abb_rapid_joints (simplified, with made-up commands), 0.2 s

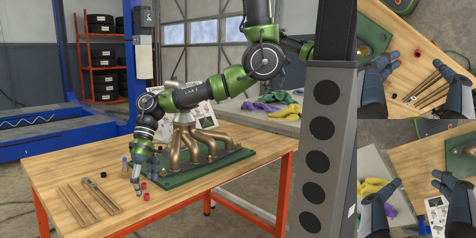R joints 3 -24 132 -42 -109 -96, 289 -299 282, 0 0 -100, 18 98 0, 62, tips 0 -40 145, 12 39 146, -12 39 147. L joints 42 -15 89 -37 -69 -90, 242 438 57, 4 -7 -100, -50 86 -8, 68, tips 0 43 146, 12 -41 146, -12 -42 147. Torso joints 791. Base. Camera -403 813 453, 76 -60 -25, -62 -78 -1
T_ROB_R: MoveAbsJ [2.6,-23.5,132.0,-42.1,-109.0,-96.4], v10, fine, tool0;
T_ROB_R: g_MoveTo 62.2;
T_ROB_R: Set_thumb [0.0,-40.2,145.3];
T_ROB_R: Set_index [11.5,39.2,146.5];
T_ROB_R: Set_middle [-11.5,38.9,146.8];
T_ROB_L: MoveAbsJ [42.4,-15.3,88.5,-37.3,-69.2,-89.5], v10, fine, tool0;
T_ROB_L: g_MoveTo 67.6;
T_ROB_L: Set_thumb [0.0,43.2,145.7];
T_ROB_L: Set_index [11.5,-41.3,146.4];
T_ROB_L: Set_middle [-11.5,-41.5,146.6];
Set_torso [790.6];
Set_base [0.0,0.0,0.0];

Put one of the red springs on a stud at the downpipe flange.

T_ROB_R: g_MoveTo 62.4;
T_ROB_R: Set_thumb [0.0,-40.5,145.3];
T_ROB_R: Set_index [11.5,39.0,146.8];
T_ROB_L: MoveAbsJ [42.7,-14.8,86.6,-37.5,-68.1,-89.1], v40, fine, tool0;
T_ROB_L: g_MoveTo 59.9;
T_ROB_L: Set_thumb [0.0,38.7,145.7];
T_ROB_L: Set_index [11.5,-36.8,146.4];
T_ROB_L: Set_middle [-11.5,-37.1,146.5];
Set_base [0.1,0.0,0.0];
